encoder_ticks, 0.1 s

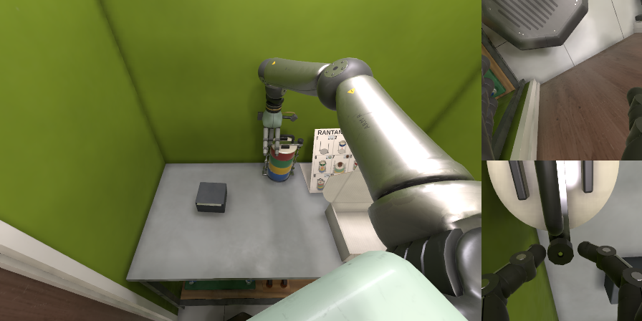R joints 100 28 -134 43 -68 34 -44, 677 -416 1052, 0 0 -100, -89 45 0, 31, tips 0 -25 145, 23 102 130, 0 23 147, -23 99 132. L joints -42 5 -9 127 0 -97 -45, 163 196 815, -22 0 -98, -56 82 12, 126, tips 0 76 145, 23 -74 147, 0 -74 147, -23 -74 147. Torso joints 870. Base. Head -24 46. Camera 127 -34 1598, 63 -28 -72, -41 -91 0
3189,2362,522,2540,1278,2439,1543,31,0,-25,145,23,102,130,0,23,147,-23,99,132,1572,2100,1950,3490,2048,944,1533,126,0,76,145,23,-74,147,0,-74,147,-23,-74,147,870,0,0,2048,1773,2569

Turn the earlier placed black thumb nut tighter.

3193,2360,509,2542,1285,2450,1272,31,0,-25,145,23,102,130,0,23,147,-23,102,129,1572,2100,1950,3492,2048,942,1533,126,0,76,145,23,-74,147,0,-74,147,-23,-74,147,870,0,0,2048,1774,2569
